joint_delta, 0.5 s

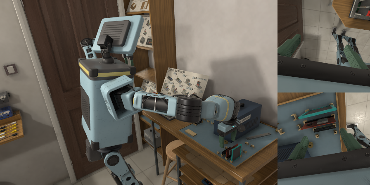R joints 109 68 -119 86 -84 70 -80, 452 -497 86, 0 1 -100, -100 -10 0, 80. L joints 14 118 11 119 121 -88 31, 312 410 348, 0 0 -100, 0 -100 0, 110. Torso joints 507. Base. Camera -279 -1134 791, 36 85 -39, 90 -43 -12

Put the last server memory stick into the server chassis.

R463486496486493465503500 B500500500
